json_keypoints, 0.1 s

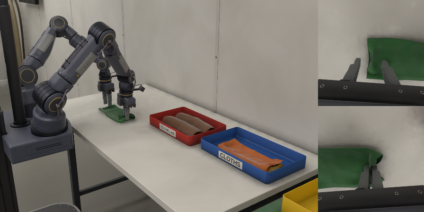R 470 -99 820, 1 10 -99, 1 -99 -10, 4. L 471 122 836, 0 -3 -100, 1 -100 3, 46. Base. Camera -367 -1709 1504, 51 79 -33, 84 -55 -2
{"right": {"points": [468.7, -111.4, 939.1, 469.5, -87.2, 820.9, 469.7, -111.5, 818.5]}, "left": {"points": [470.7, 125.6, 955.6, 471.3, 88.8, 836.7, 470.9, 154.9, 834.6]}, "base": [0.0, 0.0, 0.000]}

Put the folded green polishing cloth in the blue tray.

{"right": {"points": [468.3, -111.2, 937.6, 468.8, -86.8, 819.4, 468.9, -112.1, 816.9]}, "left": {"points": [471.5, 127.1, 970.8, 471.5, 87.9, 852.7, 471.0, 154.0, 849.3]}}
